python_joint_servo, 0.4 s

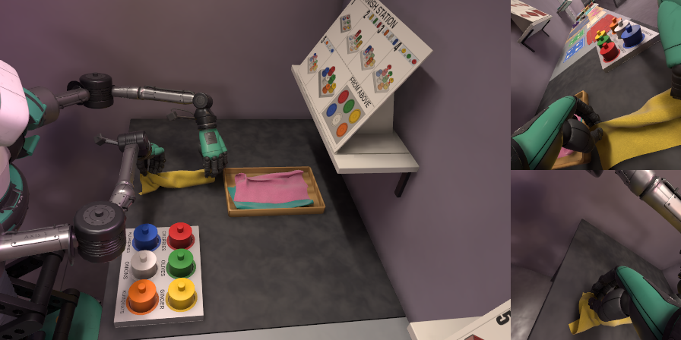R joints 100 -8 -93 83 -105 51 -161, 396 283 833, 0 1 -100, 24 97 0, 0, tips 17 43 123, 22 58 126, 4 57 125, -13 52 122, -28 53 109. L joints 83 58 -67 77 111 -73 -63, 587 287 830, 2 -1 -100, -27 96 -1, 0, tips 16 -42 122, 22 -57 126, 5 -57 124, -13 -51 122, -28 -53 109. Torso joints 158. Base. Camera 545 -733 1694, 14 76 -64, 99 -11 10
right.servo_j([1.744, -0.140, -1.624, 1.445, -1.825, 0.893, -2.813])
right.gripper.move(0.000)
right.move_thumb(0.017, 0.043, 0.123)
right.move_index(0.022, 0.058, 0.126)
right.move_middle(0.004, 0.057, 0.125)
right.move_ring(-0.013, 0.052, 0.122)
right.move_little(-0.028, 0.053, 0.109)
left.servo_j([1.446, 1.020, -1.161, 1.343, 1.936, -1.276, -1.100])
left.gripper.move(0.000)
left.move_thumb(0.016, -0.042, 0.122)
left.move_index(0.022, -0.057, 0.126)
left.move_middle(0.005, -0.057, 0.124)
left.move_ring(-0.013, -0.051, 0.122)
left.move_little(-0.028, -0.053, 0.109)
torso.move(0.158)
base.move(0.000, 0.000, 0.000)

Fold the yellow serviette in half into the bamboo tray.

right.servo_j([1.733, -0.092, -1.636, 1.497, -1.843, 0.883, -2.803])
right.move_thumb(0.018, 0.058, 0.116)
right.move_index(0.020, 0.045, 0.121)
right.move_middle(0.005, 0.051, 0.123)
right.move_ring(-0.012, 0.051, 0.122)
left.servo_j([1.432, 1.009, -1.166, 1.355, 1.925, -1.252, -1.088])
left.move_thumb(0.017, -0.056, 0.116)
left.move_index(0.020, -0.044, 0.121)
left.move_middle(0.005, -0.053, 0.122)
